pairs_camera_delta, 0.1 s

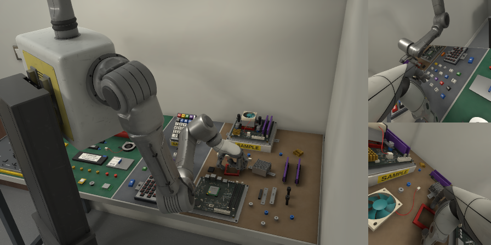R 193 184 1378, 9 86 51, 97 3 -22, 36, tips 13 15 126, 16 87 127, 7 47 80, -11 43 71. L -161 7 1485, 8 86 51, -76 -28 59, 104, tips 9 10 133, 25 -112 135, 7 -113 135, -11 -113 131. Base. Camera 880, -7 -86 -51

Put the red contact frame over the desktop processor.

R: position x=+0 y=+2 z=+1 grip=-1 thumb thumb_x=+0 thumb_y=+1 thumb_z=+0 index index_x=+0 index_y=-1 index_z=+0 middle middle_x=+0 middle_y=+0 middle_z=+0 ring ring_x=+0 ring_y=+0 ring_z=+0 | L: position x=+0 y=+0 z=+0 | base forward=+0 left=+0 turn_left=+0.0
